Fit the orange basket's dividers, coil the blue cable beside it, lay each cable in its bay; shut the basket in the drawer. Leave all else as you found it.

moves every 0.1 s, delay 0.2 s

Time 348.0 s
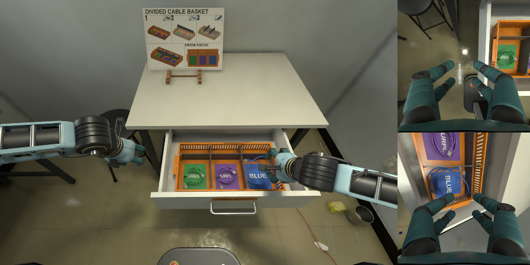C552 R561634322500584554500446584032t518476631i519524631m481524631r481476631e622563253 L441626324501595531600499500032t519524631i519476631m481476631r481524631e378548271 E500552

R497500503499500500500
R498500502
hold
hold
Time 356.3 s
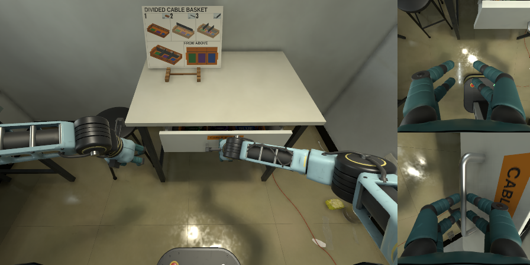C552 R526667360500585552499448585007t519488629i519512630m481512630r481489629e581587289 L441627323501595531600499500032t519524631i519476631m481476631r481524631e379548270 E500552

hold
hold
hold
R502500501
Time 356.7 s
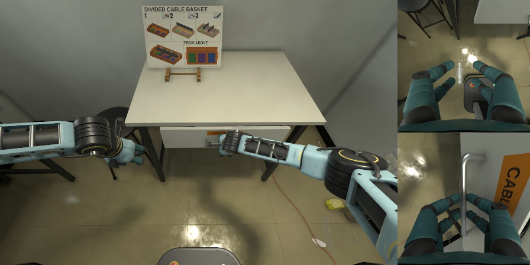C552 R526667363500585552499448585007t519488629i519512630m481512630r481488629e580587290 L441626323501595531600499500032t519524631i519476631m481476631r481524631e379548270 E500552

R502500503
R501500505
R501500506
R502500506
R502500506
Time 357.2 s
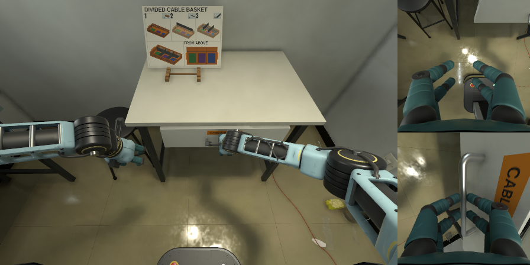C552 R526667364500585552499448585007t519488629i519512630m481512630r481488629e579587290 L441626323501595531600499500032t519524631i519476631m481476631r481524631e379548270 E500552

R502500506
R501500507
R501500506
hold
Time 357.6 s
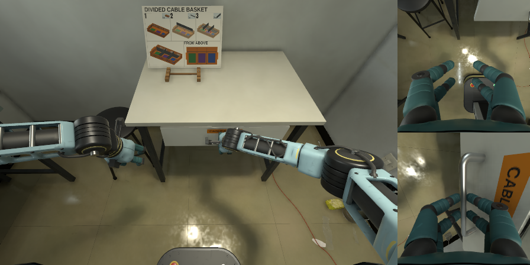C552 R526667366500585552499448585007t519488629i519512630m481512630r481489629e578587291 L441627323501595531600499500032t519524631i519476631m481476631r481524631e379548270 E500552

hold
R502499500
hold
hold
R501500499
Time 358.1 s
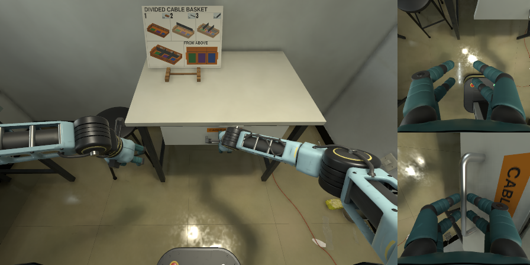C552 R526667367500585553499447585008t519488630i519513630m481513630r481488629e577587291 L441627323501595531600499500032t519524631i519476631m481476631r481524631e379548270 E500552

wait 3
Rt500504499i500495499m500494498r500506498
Rt500501500i500499500m500499500r500501500
Rt500498500i500502500m500502500r500498500
Rt500496500i500504500m500504500r500496500
Rt500492500i500508500m500508500r500492500
R500499499t500492501i500508500m500509500r500491501
Rt500494501
Rt500496501i500504501r500496501
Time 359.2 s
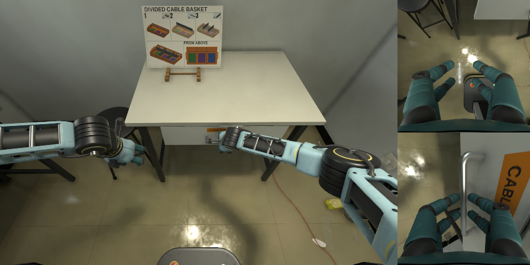C552 R526667367499585552499448585022t519481630i519519630m481519631r481482630e577587291 L441627323501595531600499500032t519524631i519476631m481476631r481524631e379548269 E500552

Rr500498501
Rm500501501
R500498498
R501493495
R501486492501501500500
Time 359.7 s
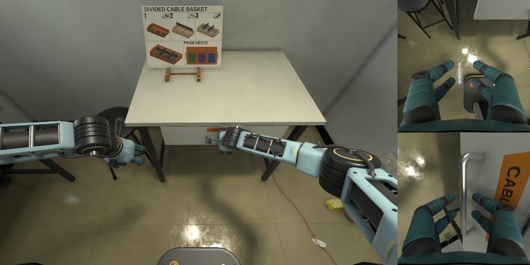C552 R526667367499585552499448585029t519477631i519523631m481523631r481477631e577587291 L441626323501595531600499500032t519524631i519476631m481476631r481524631e379548269 E500552

R502480488
R501474483500502501500
R501466479498505503500
R504461474496508504500
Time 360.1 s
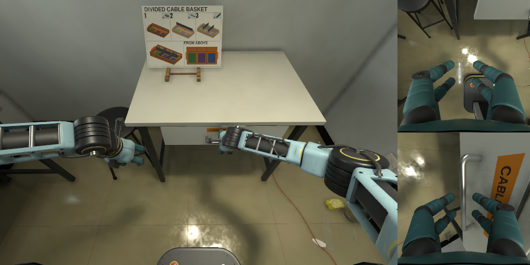C552 R527662364500585553500447585030t519477631i519523631m481524631r481477631e582585290 L441627323501595531600499500032t519524631i519476631m481476631r481524631e379548269 E500552

R511459468495511505500e529484492
R519460464494513506500e533482488
R526464461493513506500
R531468461493514506500
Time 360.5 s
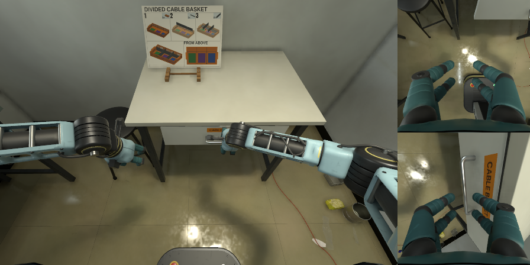C552 R529649354500587550511451586030t519477631i519523631m481524631r481477631e593580287 L441626323501595531600499500032t519524631i519476631m481476631r481524631e379548269 E500552

R534470460493514505500
R535471460493514505500
R535471460493514505500
R534471460493514505500
